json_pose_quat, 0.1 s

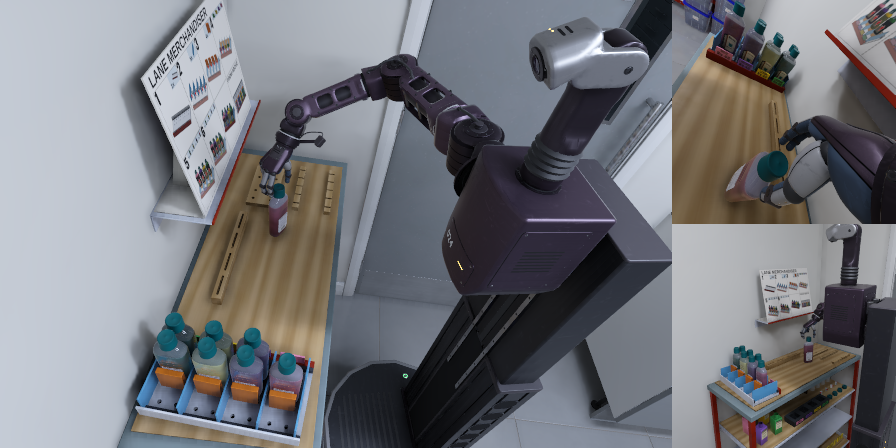R 427 -400 187, -5 1 -100, 69 72 -3, 57, tips 12 5 104, 20 74 105, 6 74 105, -8 34 55, -18 32 50. Base. Camera 448 432 954, -15 -66 -73, -99 10 12
{"arm": {"position": [0.427, -0.400, 0.187], "rotation": [0.025, -0.374, -0.927, 0.004], "gripper": 0.057, "thumb": [0.012, 0.005, 0.104], "index": [0.020, 0.074, 0.105], "middle": [0.006, 0.074, 0.105], "ring": [-0.008, 0.034, 0.055], "little": [-0.018, 0.032, 0.050]}, "base": [0.000, 0.000, 0.000]}

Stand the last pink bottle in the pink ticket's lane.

{"arm": {"position": [0.428, -0.400, 0.184], "rotation": [0.058, -0.338, -0.939, -0.013], "thumb": [0.012, 0.004, 0.104], "index": [0.020, 0.075, 0.106], "middle": [0.006, 0.075, 0.105]}}
